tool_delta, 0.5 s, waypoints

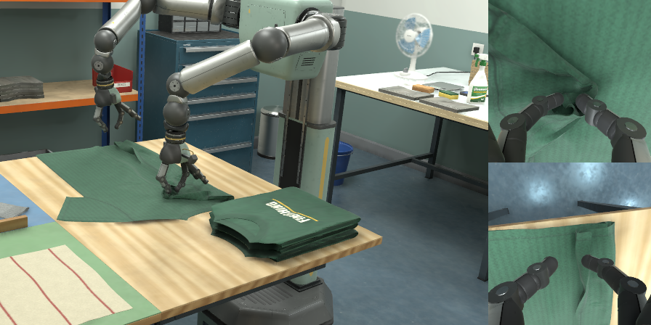R -429 646 2221, 12 99 10, 77 -15 62, 27, tips 0 -23 145, 23 102 129, 0 22 147, -23 103 129. L -159 702 1801, 0 100 1, -77 0 -64, 13, tips 0 17 145, 23 -103 129, 0 -14 146, -23 -102 129. Base. Camera 733, 2 32 95, 100 -8 0

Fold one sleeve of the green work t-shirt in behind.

R501500500500500500501t500500500i500500500m500500500r500500500 L501500506500500500501t500501500i500500500m500500500 B500500500
